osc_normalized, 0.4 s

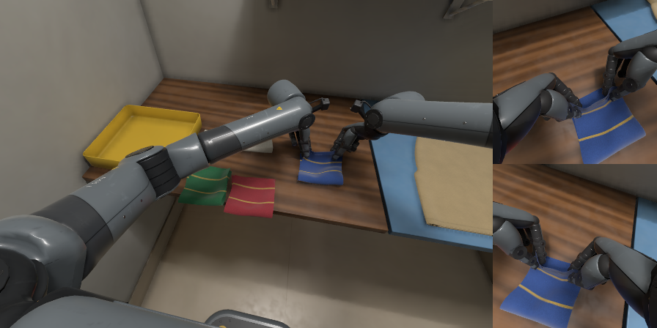R 634 -164 33, -38 37 -85, 91 0 -41, 0, tips 15 37 124, 24 51 125, 6 51 125, -14 42 57. L 628 -78 31, -39 -40 -83, -91 1 42, 0, tips 15 -40 125, 24 -53 125, 6 -51 126, -14 -43 57. Base. Head 11 50. Camera 126 15 547, 62 13 -77, 20 -98 0

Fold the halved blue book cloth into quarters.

[0.000, -0.001, 0.003, 0.000, 0.000, 0.000, 0.67, -0.004, -0.124, 0.028, 0.010, 0.106, 0.010, 0.000, 0.090, 0.020, 0.002, -0.012, 0.040, 0.003, 0.000, 0.003, 0.000, 0.000, 0.000, 0.67, -0.006, 0.143, 0.027, 0.009, -0.095, 0.010, 0.000, -0.104, 0.016, 0.001, 0.009, 0.038, 0.000, 0.000, 0.000, 0.000, 0.000]
